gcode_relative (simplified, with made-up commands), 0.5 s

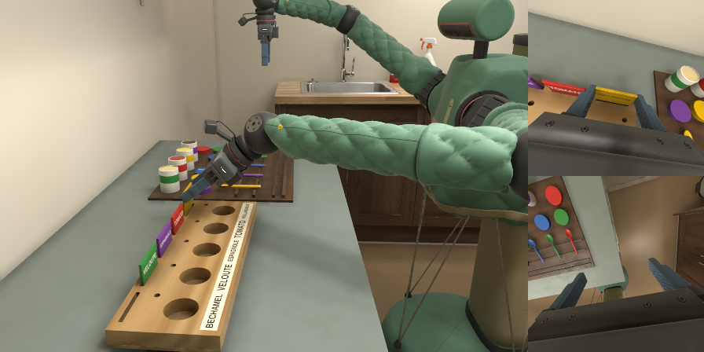R 703 -231 294, 0 0 -100, 0 -100 0, 110. L 822 486 81, 79 -1 -62, -2 -100 0, 69. Base. Camera 595 1368 429, 7 -94 -34, -100 -7 -1

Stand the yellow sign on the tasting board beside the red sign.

T2 G91 G1 X-0.2 Y0.1 Z-12.6 A0.0 B0.0 C0.0 S59.0
